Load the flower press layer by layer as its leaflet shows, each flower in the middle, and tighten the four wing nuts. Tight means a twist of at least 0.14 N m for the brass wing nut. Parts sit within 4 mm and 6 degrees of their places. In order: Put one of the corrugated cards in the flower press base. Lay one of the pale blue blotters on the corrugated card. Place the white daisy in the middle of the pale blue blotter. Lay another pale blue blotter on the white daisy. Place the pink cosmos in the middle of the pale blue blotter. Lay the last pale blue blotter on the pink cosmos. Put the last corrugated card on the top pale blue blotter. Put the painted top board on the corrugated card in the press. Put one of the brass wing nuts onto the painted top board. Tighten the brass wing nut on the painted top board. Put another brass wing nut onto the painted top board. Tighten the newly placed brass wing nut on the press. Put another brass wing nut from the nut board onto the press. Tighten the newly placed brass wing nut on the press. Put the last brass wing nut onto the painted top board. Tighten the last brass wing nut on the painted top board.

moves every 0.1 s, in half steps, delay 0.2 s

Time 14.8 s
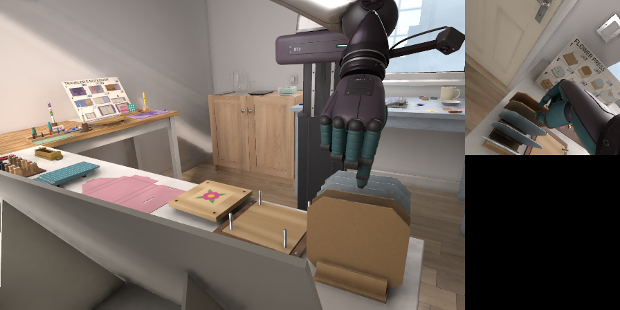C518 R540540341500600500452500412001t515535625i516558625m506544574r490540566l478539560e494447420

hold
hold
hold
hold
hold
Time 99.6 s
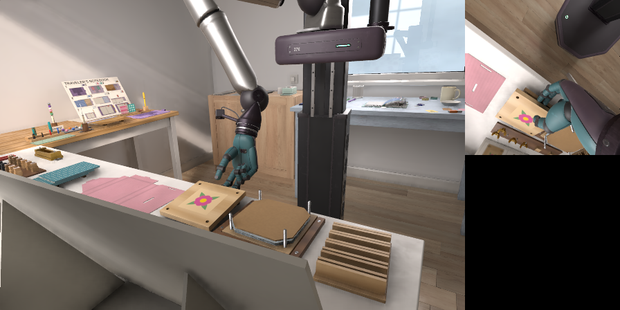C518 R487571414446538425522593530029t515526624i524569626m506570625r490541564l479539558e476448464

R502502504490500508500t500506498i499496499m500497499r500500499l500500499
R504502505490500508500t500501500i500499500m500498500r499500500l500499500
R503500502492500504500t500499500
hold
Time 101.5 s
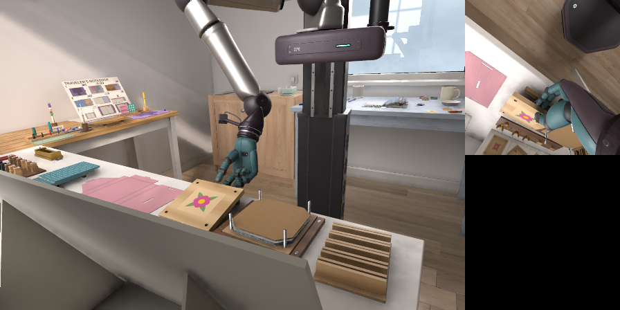C518 R487571414444528422517596523011t515533624i524559625m506560625r491540566l478539560e475455469

Rt500504500m500499500
Rt500504500
Rt500504500
Rt500504500
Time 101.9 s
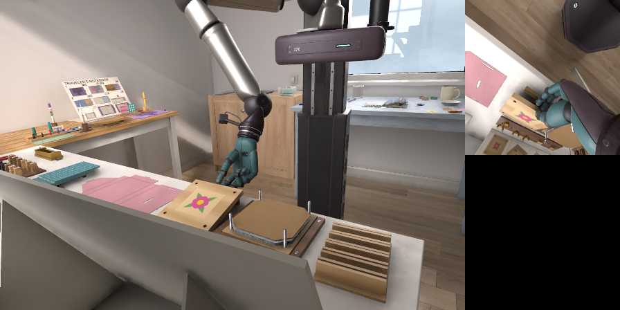C518 R487571414444527422516596522005t515538624i524560625m506557626r491540566l478539560e474455470

Rt500501499i499498499m500497498
Rt500503498i499497499m500495498r500500498l501500498
Rr500500497l501500497
hold
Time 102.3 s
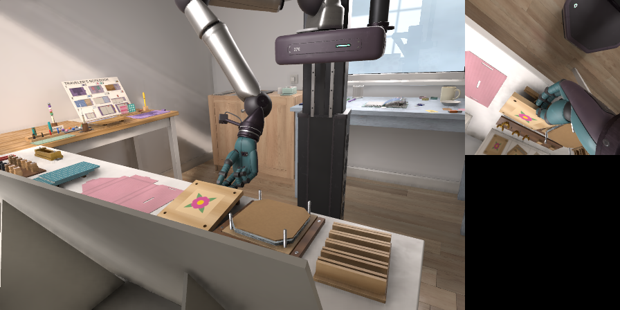C518 R487571414444527422516596522001t515542624i524559625m506558626r491540566l478539560e474455470

Rr500500497l500500498
Rr500500497l500500498
Rt500499502i501498501m500497501r499500503l500500503
hold
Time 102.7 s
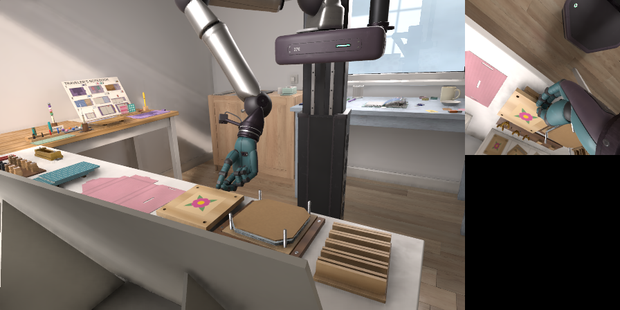C518 R487571414444527422516596522000t515544623i523557624m506554624r491540563l479539557e474455470

Rt500500501i500497500
R500498500501500498500t500492500i500504500m500507500l500500501
R494492494505500496500t500481500i500515500m500516500
R488480485513500492500t500478500i500519500m500520499
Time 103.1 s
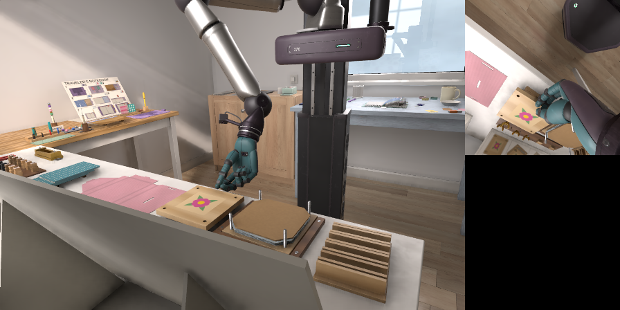C518 R487571414444527422516596522000t515542625i524555625m506552626r490540566l479539559e474455470

R483468472522500485500i501515500m500515500
R478458461529500481500i500512501m500512500
R474458456532502478500t500498500i500503501m500508501
R475464455533502476500i499500500m500505500
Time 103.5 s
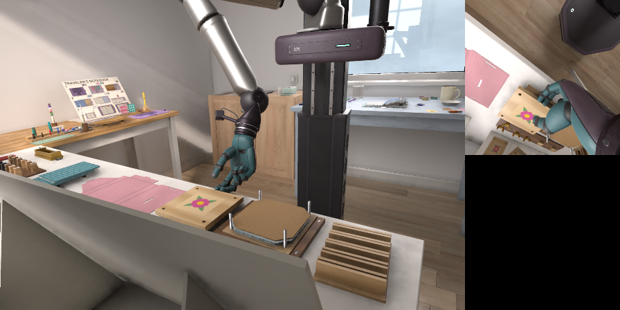C518 R485569412445534424520594528035t515521625i524572625m506570625r490540566l479539560e475448465

R474476456533502476500i500498500m500502500
R474486456535500475500
R474494456534500474500m500498500
R475496455533500476500m500497500
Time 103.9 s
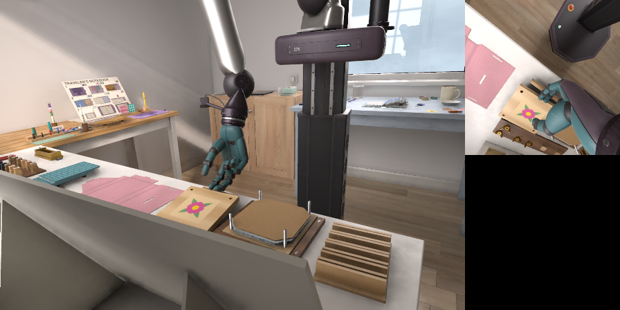C518 R481564406451555432532584544042t515519625i524575626m506578625r490540566l479539560e484429446

R475500455532502478500
R474504456529500481500
R477510463525500483500m500499500
R482512473520500487500
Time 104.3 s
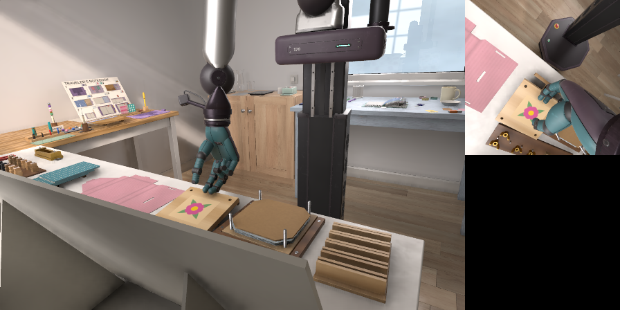C518 R477565400460573444543568559040t515519625i524574626m506575625r490540566l479539560e503422420

R490514486
R496512495
R499510502
R501506503
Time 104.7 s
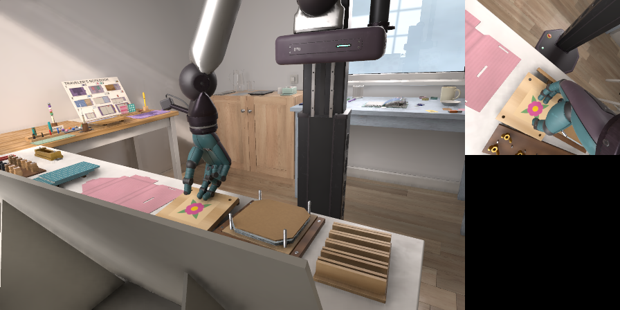C518 R474567395467582454549557566040t515519625i524574626m506574625r490540566l479539560e514428407

R504504508
R508502513i500501500
R512502518m500501501
R515500522
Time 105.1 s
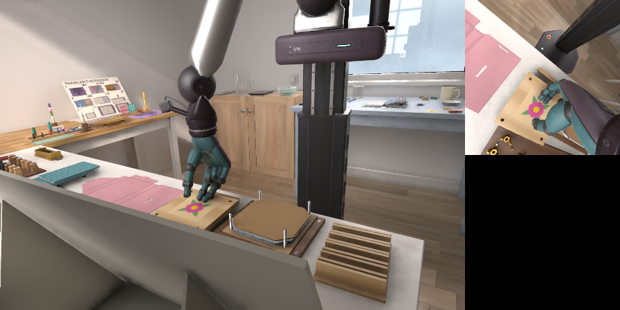C518 R474568395467583455549556567039t515519625i524573625m506574625r490540566l479539560e514430406

R515500524i500503500m500502501
R513500523
R511500519i500504500m500503500
R510500514
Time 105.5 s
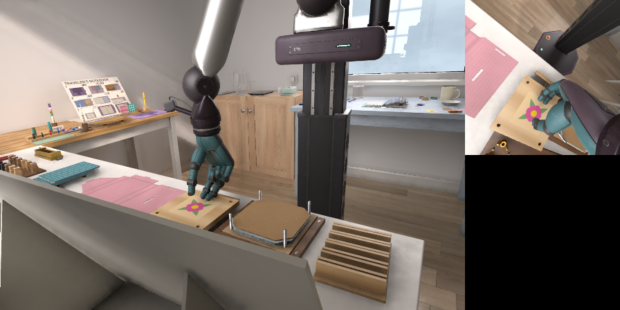C518 R476569398467583455549556567038t515519625i524573625m506573625r490540566l479539560e514428407

R506500509
hold
R502500504
hold
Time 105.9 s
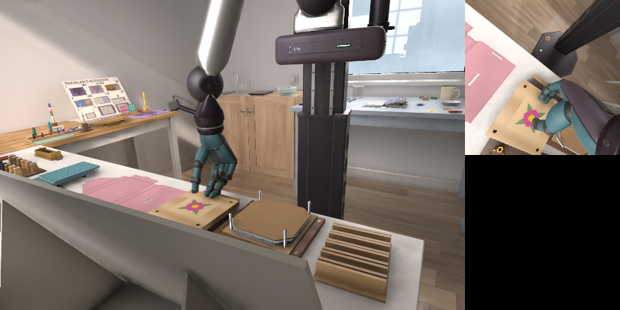C518 R477569400467583455549556567040t515519625i523574625m506575625r490540566l479539560e513428408

Ri501502501
hold
Rm500499500
hold
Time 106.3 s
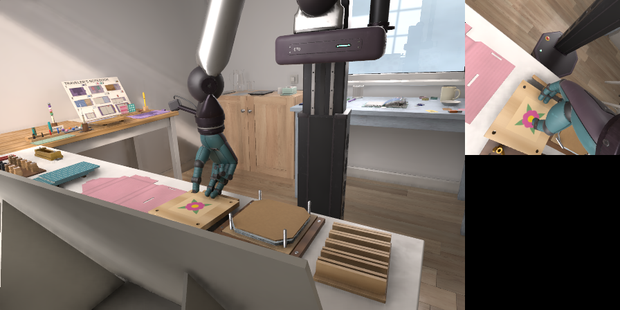C518 R478569400467583455549556567041t515519625i524575625m506576625r490540566l479539560e513427408

hold
R499498502501500498500i500502500
R499494502
R500492500504500498500
R498488499508500496500
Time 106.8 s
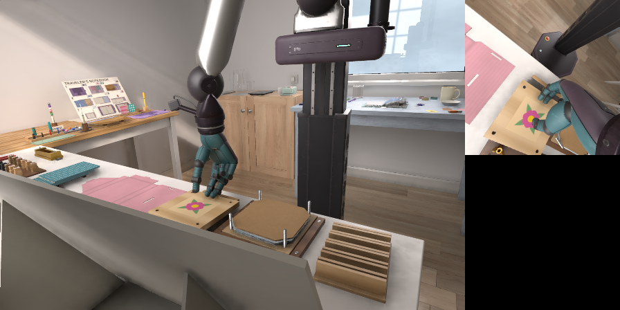C518 R477568400468583455549556567040t515519625i524574625m506575625r490540566l479539560e513427408

R493488488513500492500
R485490478517500489500i500501500
R475496462520500484500
R467500449523500484500i500499500
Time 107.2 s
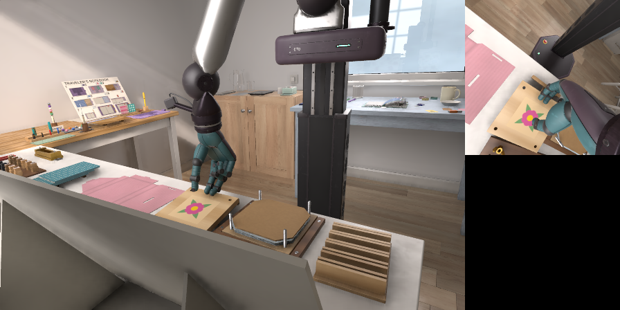C518 R477567399470586459551551569041t515519625i524576626m506574625r490540566l479539560e516428406

R463506444522500485500
R463510444517500489500
R467512452i500499500
R473512461
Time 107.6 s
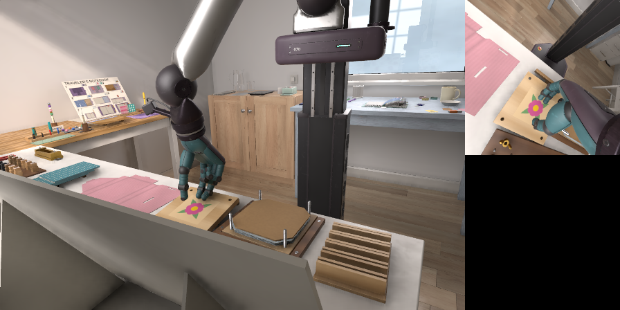C518 R472568392478593470555537575040t515519625i524575625m506574625r490540566l479539560e519436401

R482512476
R492510487
hold
R498502499
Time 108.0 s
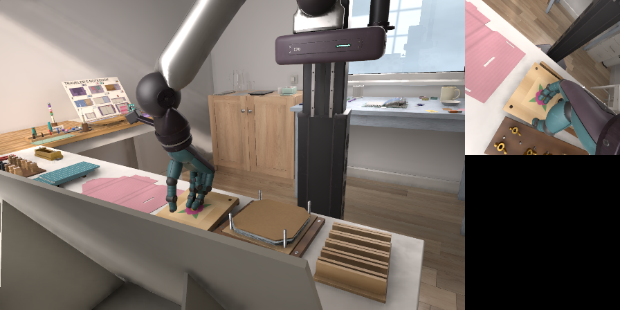C518 R467570385480594473556534576040t515519625i524574625m506574625r490540566l479539560e517445399

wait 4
R502502501
hold
R500504500
R501504503
R501502506
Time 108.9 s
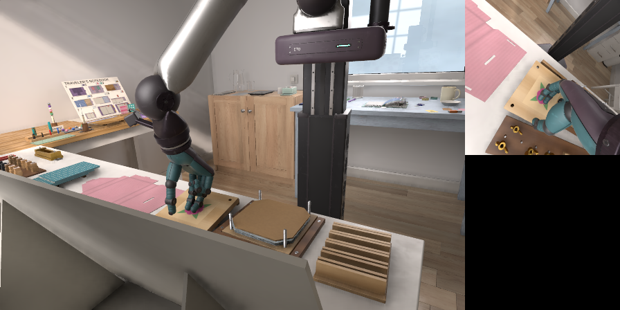C518 R467571385480594472556534576040t515519625i524574625m506574625r490540566l479539560e517446399

R505502511
R508502513i500502500
R511502517i500503500
R511502519i500504501
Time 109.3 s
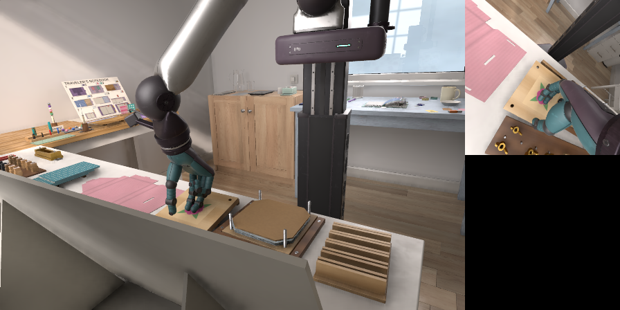C518 R467571385480594472556534576039t515519625i524572625m506574625r490540566l479539560e517446399

R513504520i501505501m500503501
R513506520i501506501
R513506520i501508501m500504501
R515506522i501509501m500505501
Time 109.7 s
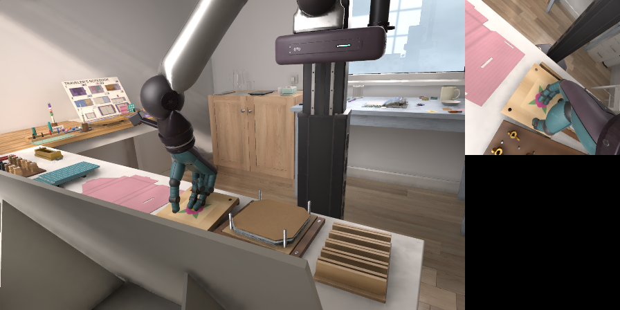C518 R469571388480594472555535576036t515519625i523570625m506572625r490540566l479539560e517444399

R513508520m500506502
R512508518i501511502
R509508515i501512502m501507502
Ri502513502m501508502
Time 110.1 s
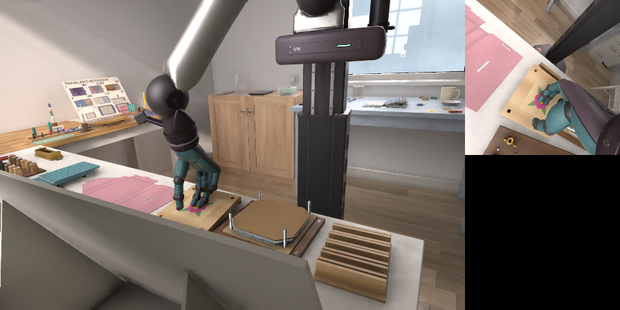C518 R471571390480594472556535576036t515519625i523570624m506571624r490540566l479539560e518442400

R506508509m501508502
Ri502514501m501509502
R504508508i502515501
Ri502516501m500509502
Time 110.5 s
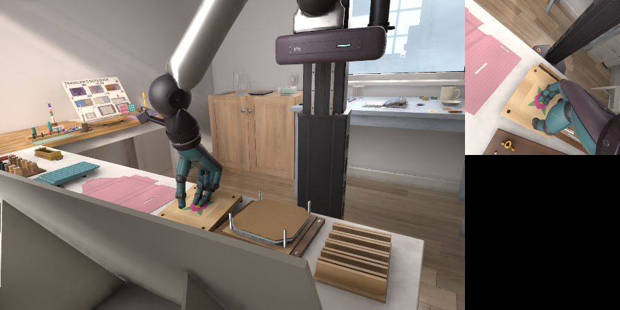C518 R471571391480594472556534576036t515519625i523570625m506572625r490540566l479539560e518442400

hold
Ri502516501m500508502
Rm500508502
Ri502516501
R501500503i502516501m500508502
R502500504i502517501
R504502508
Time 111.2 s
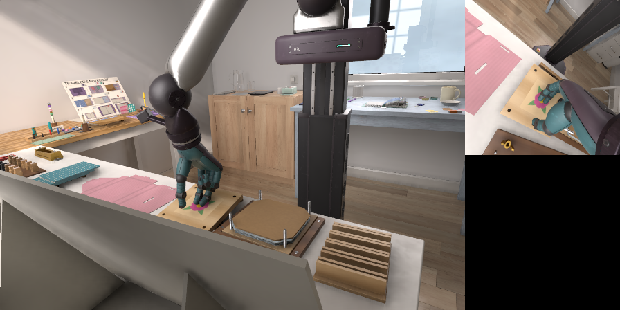C518 R471571391480594472556534576039t515519625i523573625m506574625r490540566l479539560e518442400

R508500510
R508494513499498502500t500494500i501517499m500509500
R515488522496496502500i501517499
R521484533495494504500
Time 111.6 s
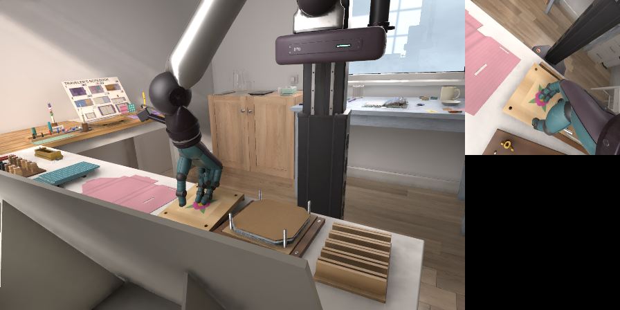C518 R472570392480594472556534576045t515519625i524579626m507580627r490540566l479539560e518441400

R528482548492494504500m500497499
R536482558491496506500i500501499m500494499
R542484566490498508500i499493500m500494499
R545488570487498508500i499488501
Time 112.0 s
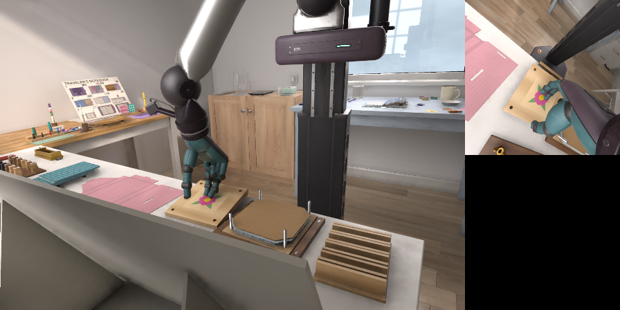C518 R475567397479593469552538576061t515514625i525594625m506585626r490540566l479539560e519436400

R539498564488500507500i499489501
R532508553491500506500
R522516536i500497500
R513520520
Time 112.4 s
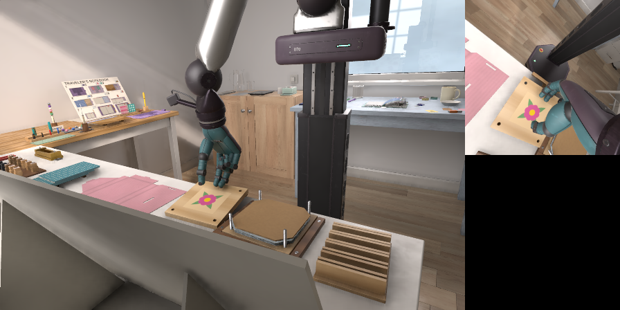C518 R482566407475589463550545574053t515513625i524582626m506581625r490540566l479539560e518427405

R508520510
R504518505
hold
R501506503
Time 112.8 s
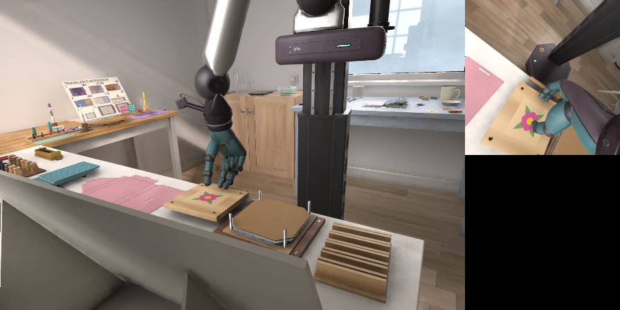C518 R484569410474589462549546573052t515513625i524580626m506581625r490540566l479539560e516427406

hold
Ri500502500
hold
R500502500497500501500
Ri500503500
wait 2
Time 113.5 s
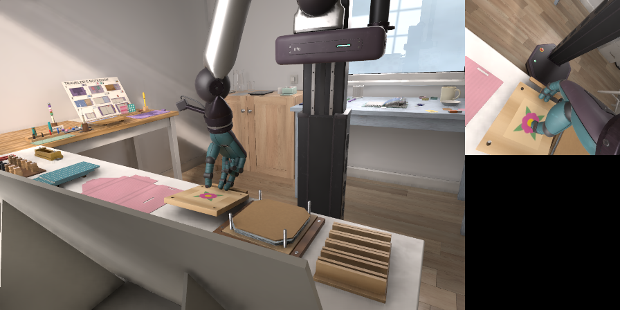C518 R484570410474589462550546574051t515513625i524579625m506580625r490540566l479539560e515428406

R498502496i500504500
R496502492
R492502487
R489502483
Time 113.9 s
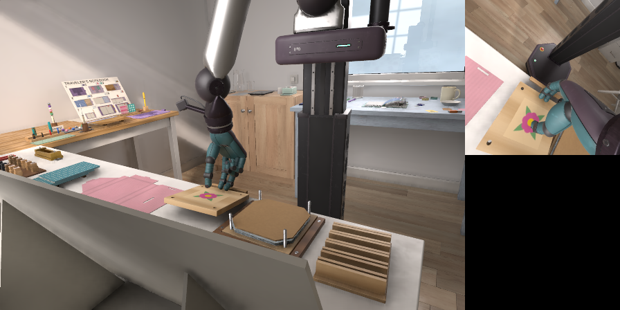C518 R484570410474588461549547573051t515514625i524580625m506580625r490540566l479539560e515428406

R487502480
R485502478i500500501
R487502480
R488500482
